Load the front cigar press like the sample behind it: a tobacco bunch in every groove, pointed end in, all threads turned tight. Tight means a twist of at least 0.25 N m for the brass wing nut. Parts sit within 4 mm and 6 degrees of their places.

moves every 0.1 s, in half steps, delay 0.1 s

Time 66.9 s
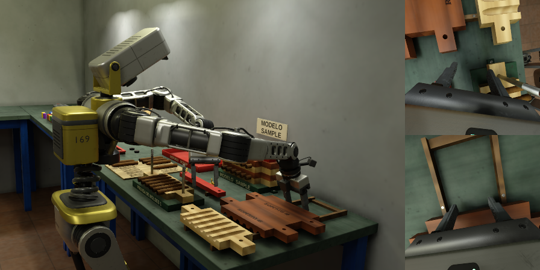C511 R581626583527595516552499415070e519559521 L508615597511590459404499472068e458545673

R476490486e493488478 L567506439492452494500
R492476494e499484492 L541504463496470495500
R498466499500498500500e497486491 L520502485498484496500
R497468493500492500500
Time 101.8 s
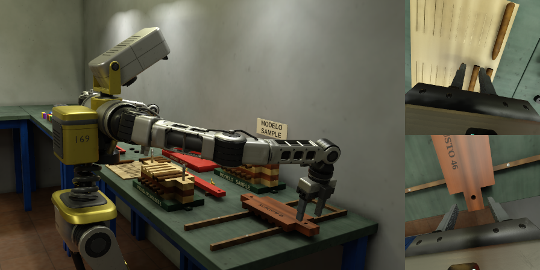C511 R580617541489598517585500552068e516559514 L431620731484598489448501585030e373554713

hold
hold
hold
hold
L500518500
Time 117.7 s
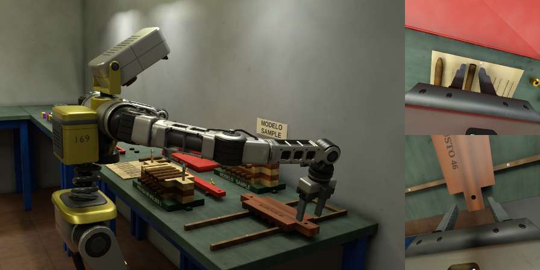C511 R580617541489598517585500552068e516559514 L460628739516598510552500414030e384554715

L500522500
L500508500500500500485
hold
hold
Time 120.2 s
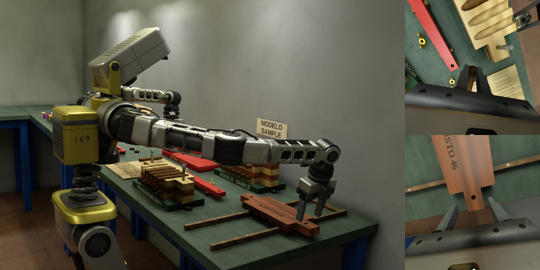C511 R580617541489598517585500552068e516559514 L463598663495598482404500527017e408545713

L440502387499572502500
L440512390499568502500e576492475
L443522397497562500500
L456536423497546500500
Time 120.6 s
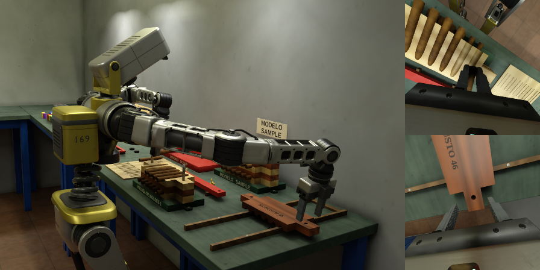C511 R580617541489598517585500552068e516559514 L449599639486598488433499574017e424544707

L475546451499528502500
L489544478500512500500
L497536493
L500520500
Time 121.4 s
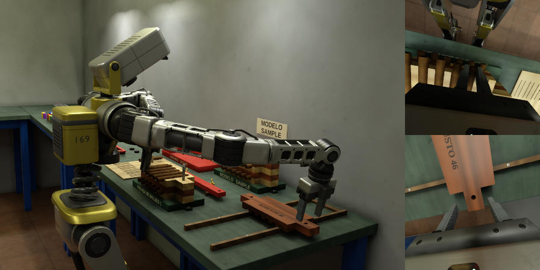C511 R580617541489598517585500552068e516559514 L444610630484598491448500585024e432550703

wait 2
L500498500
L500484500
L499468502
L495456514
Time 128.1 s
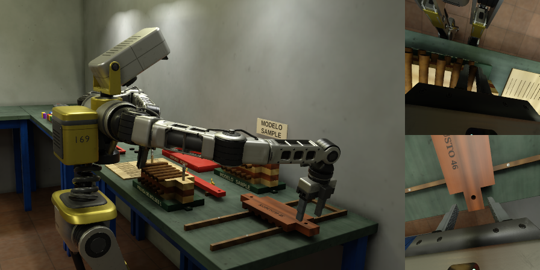C511 R580617541489598517585500552068e516559514 L440610637483598491448499585017e422549709

L500500500
hold
L500500500500502500507
Le501492498
Re498498499 L500500500500500500500
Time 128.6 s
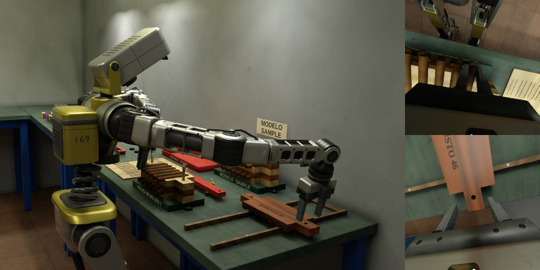C511 R580617541489598517585500552068e516559514 L440610637483598491448499586024e422548708

hold
L500498500
L500486500
L502472501
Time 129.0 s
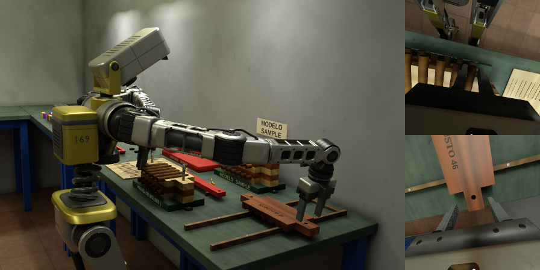C511 R580617541489598517585500552068e516559514 L440607637483598490448500586024e422547708

L504468498500498500500
L512472496499494502500
L538480487498482503500
L568486476495470507500
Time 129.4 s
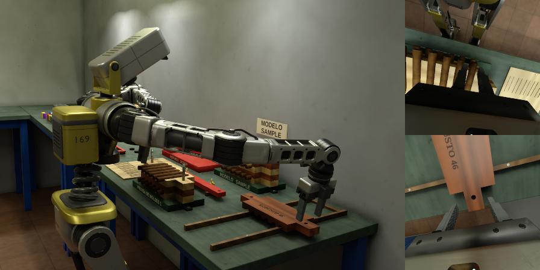C511 R580617541489598517585500552068e516559514 L444602636483598489442500582024e424544707

L593492467492458509500
L608494463490450508540
L617496462490448508540
L621498460488448506532
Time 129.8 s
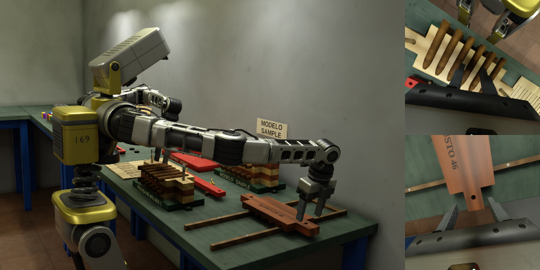C511 R580617541490598517585500552068e516559514 L467601628483595476418499557064e435545700

L621502460487446505500e549506461
L620504461488446504500e546506459
L620510461489446502500
L622516461487446501500
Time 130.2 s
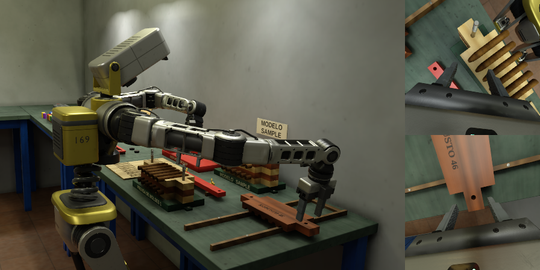C511 R580617541489598517585500552068e516559514 L493602619491592462402499520068e447548690

L621520462487448498500
L620526464487448498500
L620532464488448496500
L619536466487448494500
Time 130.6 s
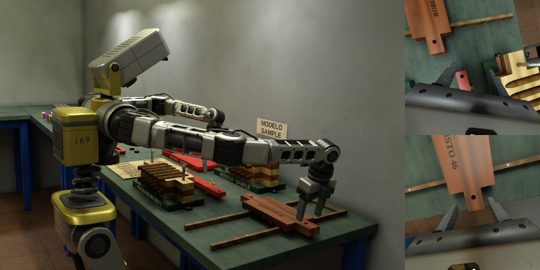C511 R580617541490598517585500552068e516559514 L519607610508588453402499480068e456554678

L611540470489452495500
L596540474492458494500
L570532483495470494500
L543520491496482495500
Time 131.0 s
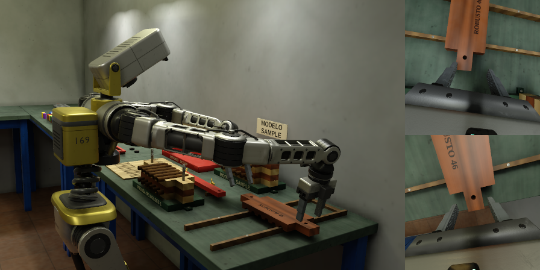C511 R580617541489598517585500552068e516559514 L540615604525584452412499452068e462560663

L519510497498490496500
hold
L502500501
hold
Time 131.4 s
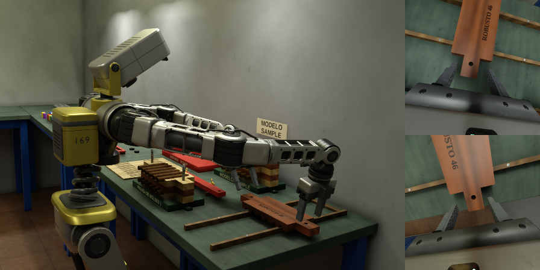C511 R580617541489598517585500552068e516559514 L542616604529583452415500448068e462561662

hold
R502520501 L502522501
R504540501 L504542501
R506550502 L506550502
R503544502 L505544503
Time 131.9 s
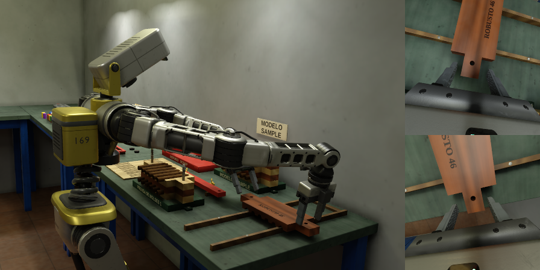C511 R581623541489598517585500552068e517562517 L543622604529583452415500448068e462566659

R502526501 L502526501
R500508500500500500462 L500508500500500500463
hold
hold
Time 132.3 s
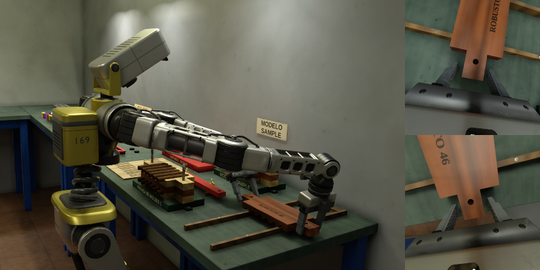C511 R581627542489598517585500552051e517563518 L543627604529583452414500448050e462568658

hold
R500498500 L500496500
R500486500 L500484500
R499468502 L498468503
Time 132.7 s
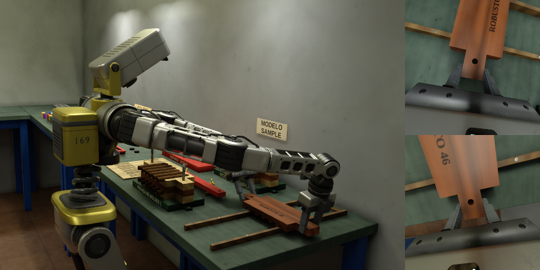C511 R581627542489598517585500552044e517563517 L543626604529583452414500448044e462567658

R485452514 L484452516
R467440530 L466442532
R444432549 L446432550
R428428562 L429430563
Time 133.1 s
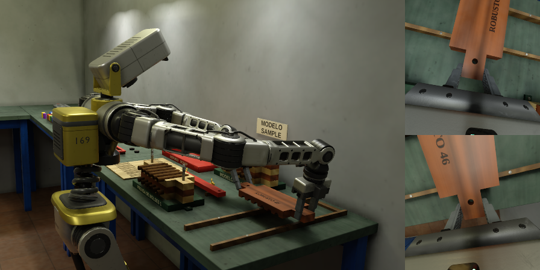C511 R574614548490598517585500552044e514558510 L537613611529583452415500448044e458559672

R420432569e481476467 L421432572
R418436569e486476475 L418436572
R412444568502500501500 L410444569
R404454565 L404454567
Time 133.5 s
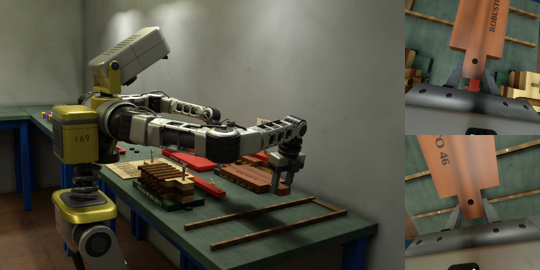C511 R556601564490598516586500552044e511554504 L518600626529583452415500448044e444549694

R399458561 L399460564
R394466558 L394468561e399476564
R391474556 L390474557e393482555
R389478554 L388478556
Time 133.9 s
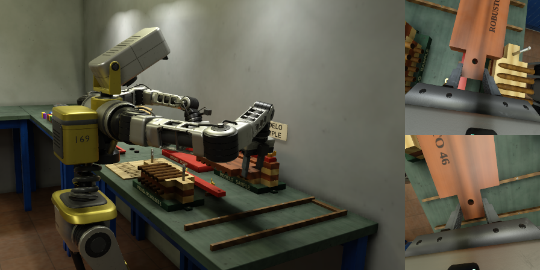C511 R534593577490598517586500551044e510552503 L496592639529583452415500448044e421545708

R386482552 L385482554
R385486549 L384488551
R385490547 L384490548
R386492545 L385492547
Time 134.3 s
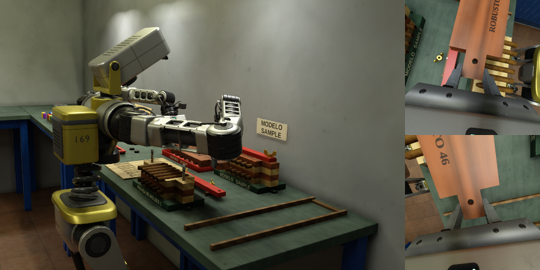C511 R508590588490598517586500551044e514552508 L471589651530583452415501448044e393546715

R391494541 L390496543
R402496536e527486560 L400498538
R427498525e519486550 L426500529
R455498515e512490532 L453500518
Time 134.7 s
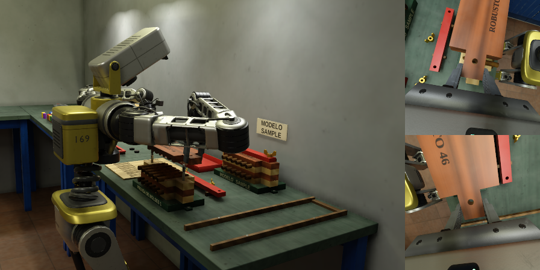C511 R488590596490598517586500551044e519549521 L450589658530582452415500448044e367549711

R480500508 L479500510
hold
hold
L499500502
hold
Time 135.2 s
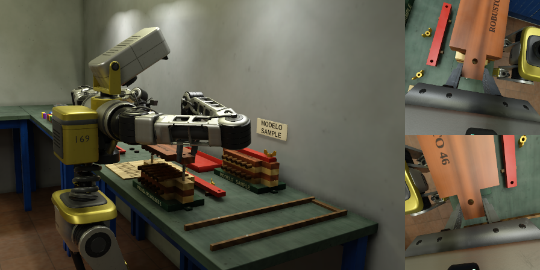C511 R485590597490598517586500552044e520549523 L447589659529583452415500448044e363550710

hold
R500506500 L499508502
R502514501 L498516503
R502522501 L498522503
R501526498 L500528503
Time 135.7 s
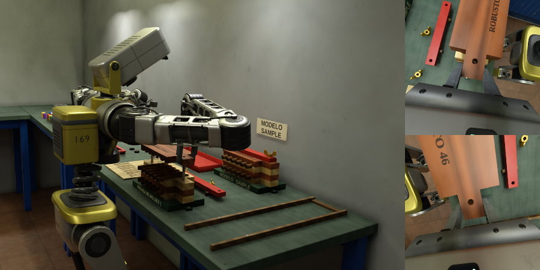C511 R485594597490598517586500552044e520550523 L447593660529583452415500448044e363551710

R501528498 L499530502
R503528500 L499528502
R503526500 L499528502
R501522498 L499524502
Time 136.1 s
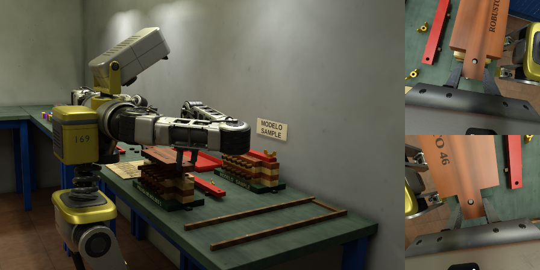C511 R485599597490598517586500552044e520554522 L447598659530583452415500448044e363552710

R500512500 L499514502
hold
hold
R503506500 L499508502
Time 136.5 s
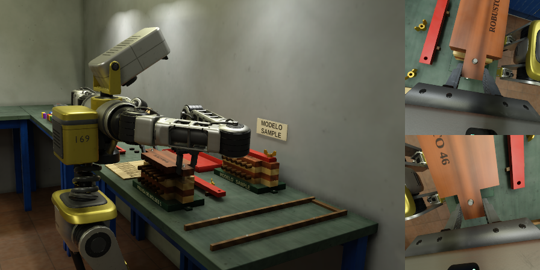C511 R485601597490598517586500552044e520555522 L447600659529583452415500448044e363552710

R503514500 L499516502
R503520500 L499522502
R501522498 L500524503
R501520498 L499522502
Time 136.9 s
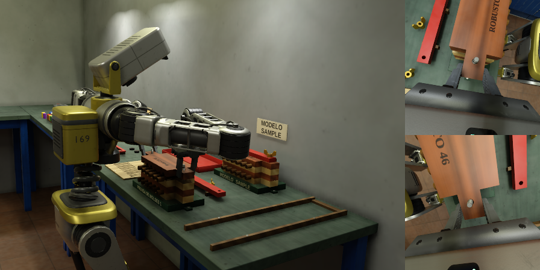C511 R485605597490598517586500552044e520557522 L447604659529582452415500448044e363552710

R500516500 L499518502
R502508501 L498510503
hold
R501500498
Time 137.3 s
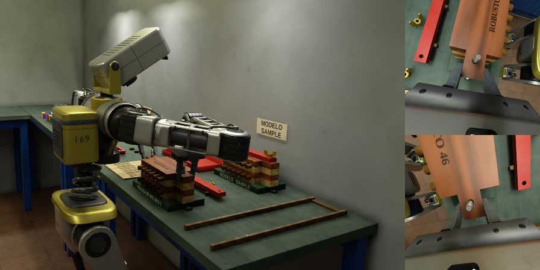C511 R485607597490598517586500552044e519558522 L447606660530582452415500448044e363553710

R501500498
R501500498500500500520 L499502502502500501520
hold
hold
hold
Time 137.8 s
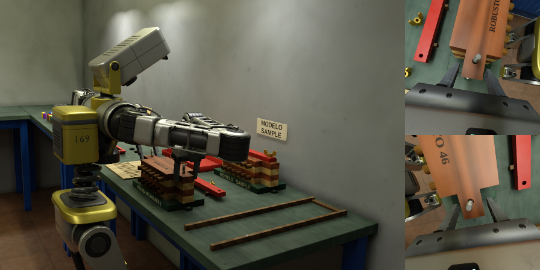C511 R485607597490598517586500552064e519558522 L447607660529583452415500448064e363553710

R500498500 L503498500
R500486500 L501484498
R502466501 L500466500
R505438503 L503440502
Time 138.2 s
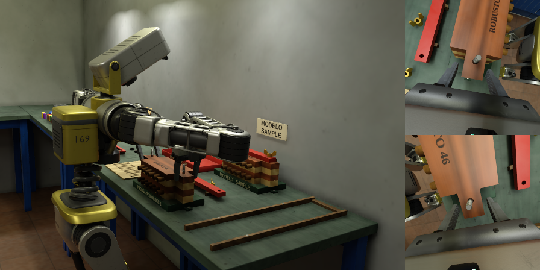C511 R485605597490598517586500552064e520556522 L447604660529583452415500448064e363552710

R513420509502500501500 L513420506502500501500
R532436524505500503500 L531434514505500503500
R553466539508500506494e502488504 L552468524507500505494e562480519
R574504551511500508500e502506504 L571512535508500506500e581484520
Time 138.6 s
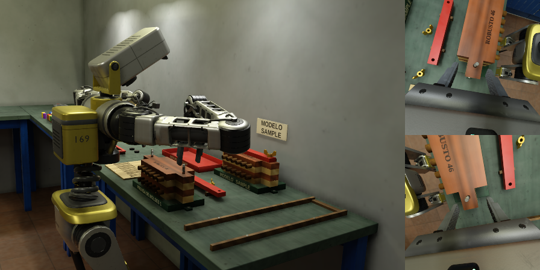C511 R490591601488597520586500552064e520551523 L452590662528585455415500448061e371549712

R585536559514498507500 L582548543511500508500e592492518
R585560559514500507500 L585572542511500508500
R580572556513500506500 L582582540511500505500
R566584546509500504500 L573584536509500504500
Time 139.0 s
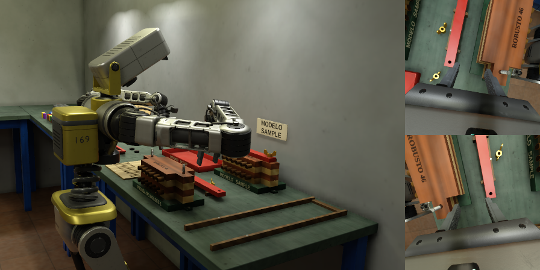C511 R509599613482594529585500552058e521558527 L470601671523589461415499448058e391549715

R548586533508500503500 L562578531509500504500
R526568518 L544560524508500503500
R510546507 L527538514
R502522501 L511518508503500500500
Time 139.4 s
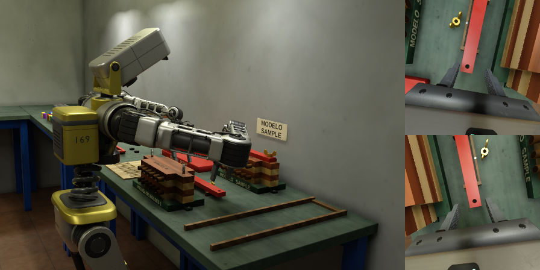C511 R518615619480592533585500552058e521565530 L482616677520592466414499448058e403554714

hold
hold
hold
hold
R500520500 L500520500
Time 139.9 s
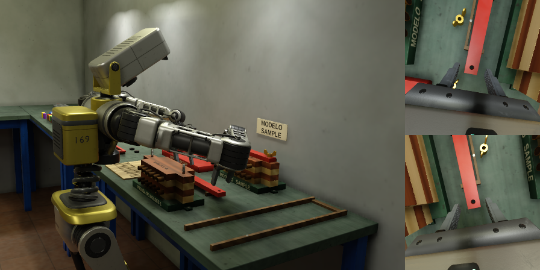C511 R518617619480592533585500552058e521566530 L483617677520592467414500448058e403554714

R500540500 L501540498
R500550500 L501550498
R500544500 L501544498
R500526500502500501500 L500526500
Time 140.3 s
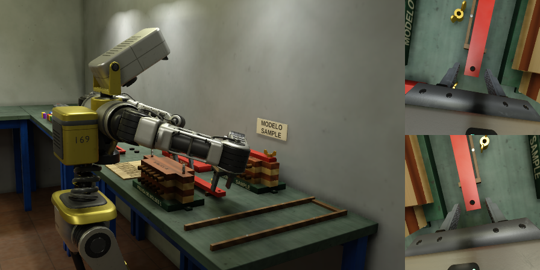C511 R518625619480592533585500552058e520570530 L483626677520592467414500448058e405558714

R500508500502500501465 L499508502500500500465
L500500500
R500500500
hold
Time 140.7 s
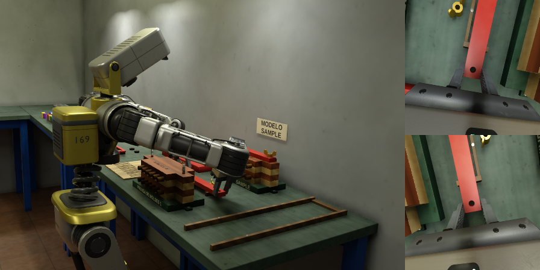C511 R518628619480592533585500552036e520570530 L483628677520592467414500448036e405558714

R500496500 L500498500
R500482500 L500482500
R500460500e504478498 L498460499
R493426495e506462495 L493426495
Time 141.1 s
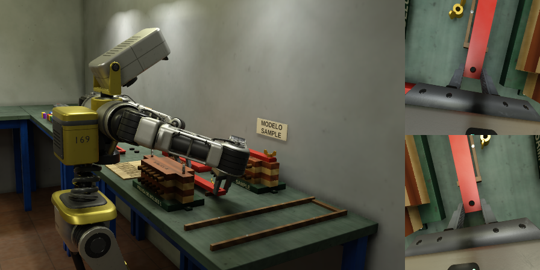C511 R518624619479592533585500552036e520568530 L483624677520592467414500448036e404556714

R485398490 L485398490
R464388478 L464388478
R444394466 L444394466e452454503
R423412454 L423414454
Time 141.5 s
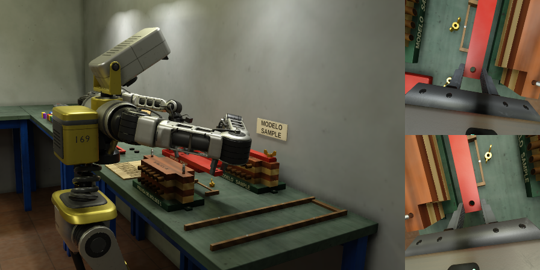C511 R510601615480592534585500552036e520559525 L475601672520592468414500448036e396547715

R408434443 L410434444
R403456440 L402456441
R408472443 L408472443
R430486456 L429486458
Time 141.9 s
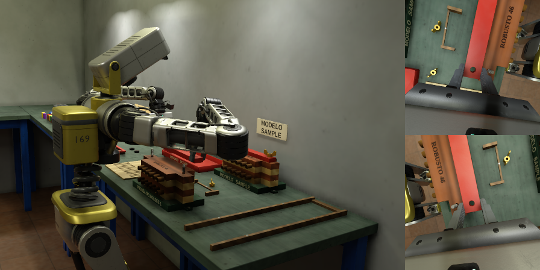C511 R490590603480592534585499552036e517554516 L455590660521592468415501448036e382545714

R456494472 L455494474
R480498486 L479500488
hold
R501500498500500500500
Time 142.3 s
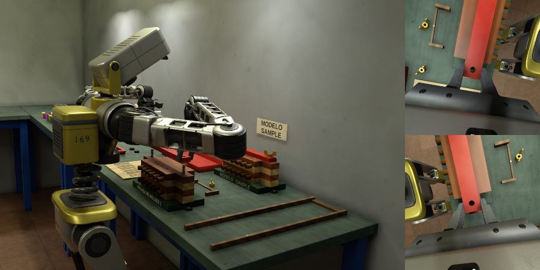C511 R484589599480592533586500552036e516553514 L449590657520592467415500448036e378545714

hold
L500498500
hold
L500500500
R501508498 L500508500
R501516498 L500516500502500501500
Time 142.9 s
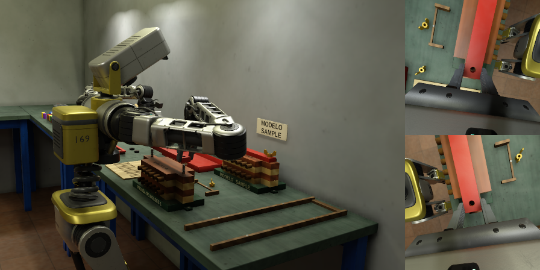C511 R484590599480592533586500552036e516554513 L449590656520592468415500448036e378546714

R503524500 L500524500
R503528500e497504493 L499530502
R501528498 L499530502
R501528498 L499528502
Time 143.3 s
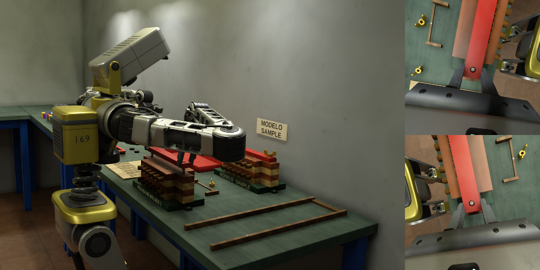C511 R484596599480592533585500552036e515555512 L449596656520592468415500448036e378547714

R501528498 L499528502
R501524498 L499524502
R501512498 L499514502
hold
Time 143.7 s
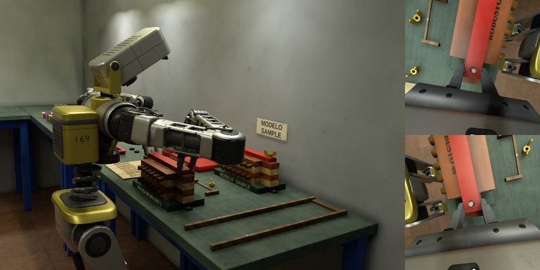C511 R484601599480592533585500552036e515557512 L449601656520593468415500448036e378549714

hold
R501502498500500500520 L499502502502500501520
hold
hold
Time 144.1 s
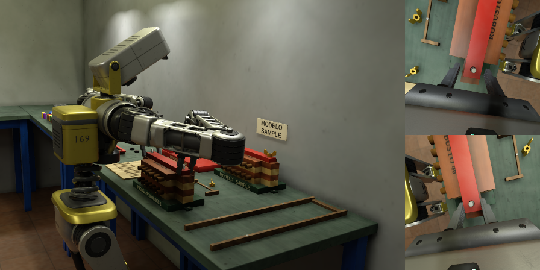C511 R484601599480592533585500552056e515557511 L449601656520593468415500448056e378549714

hold
R499496502 L502496501
R499482502 L502482501
R502466504 L502464501
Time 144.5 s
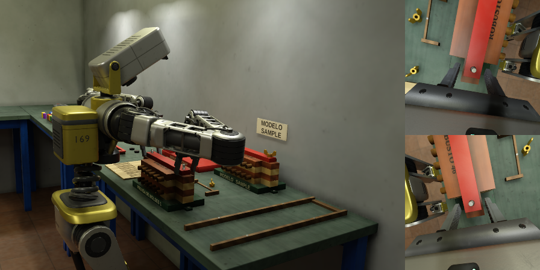C511 R484598599480592533585500552056e515557512 L449599657520593468415500448056e378549714

R504452515497508498500 L509450508502502501500e507474500
R506446533492522497500 L518448523505506503500e524472500
R513464565485540494500 L540480547510512507500e547484503
R519492591479554492486 L560520571515518510486e564494506
